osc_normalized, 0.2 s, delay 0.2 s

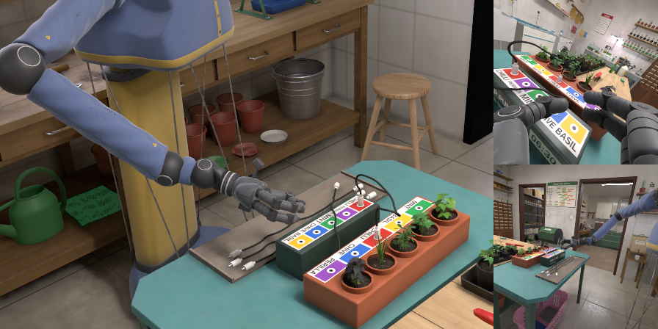R 778 -537 934, 96 14 -25, 23 -91 35, 22, tips 0 -23 159, 15 21 160, -15 21 160. Base. Camera 1499 -1844 1878, -49 73 -47, 85 52 -7

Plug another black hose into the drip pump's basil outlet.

[0.019, 0.051, 0.010, -0.191, 0.128, 0.215, 0.70, 0.000, 0.000, 0.000, 0.000, 0.000, 0.000, 0.000, 0.000, 0.000, 0.000, 0.000, 0.000]
